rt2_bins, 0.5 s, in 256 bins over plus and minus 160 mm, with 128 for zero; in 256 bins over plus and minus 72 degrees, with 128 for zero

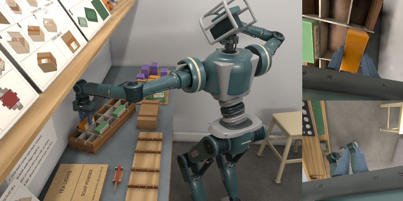R 369 -274 250, 1 -1 -100, -27 -96 1, 15. L 237 732 94, 0 0 -100, 77 64 0, 39. Base. Camera -1084 934 943, 80 -35 -49, -42 -91 -3

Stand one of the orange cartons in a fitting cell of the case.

0 128 128 128 128 128 128 221 128 127 123 128 128 128 131 128 128 128
